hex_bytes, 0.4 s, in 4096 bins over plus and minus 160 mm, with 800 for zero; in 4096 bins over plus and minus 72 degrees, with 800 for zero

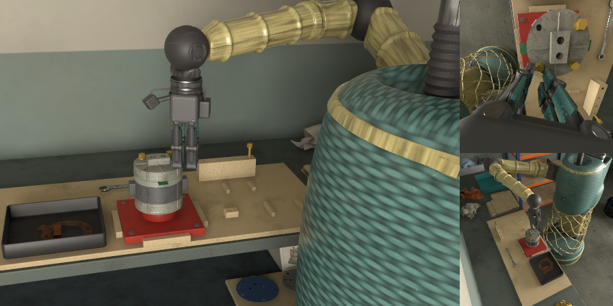R -78 462 1077, -1 100 0, 5 0 100, 19. Base. Camera 642, 1 38 92, 100 -3 0

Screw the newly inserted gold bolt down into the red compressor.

8047FC8078077FD844F17800800800
